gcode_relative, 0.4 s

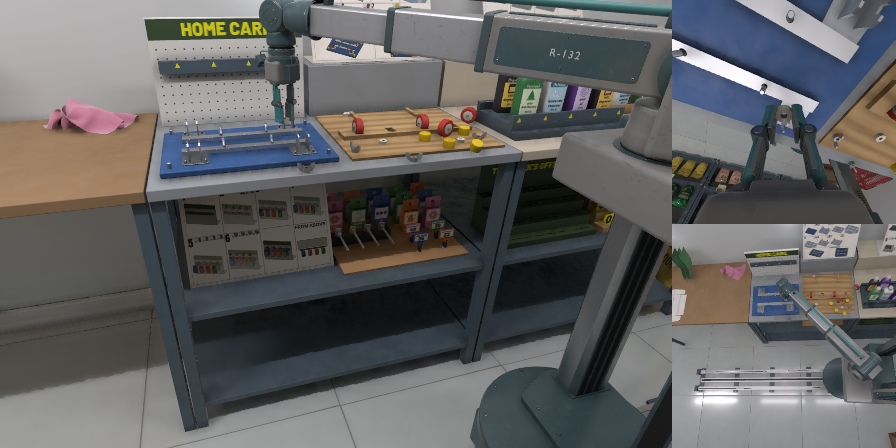R 585 -575 899, 0 0 -100, -88 -48 0, 20. Base. Camera 744 518 1202, -23 -84 -49, -97 25 1

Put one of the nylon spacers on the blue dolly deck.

G91 G1 X17.2 Y0.8 Z-16.1 A0.0 B0.1 C1.0 S0.0
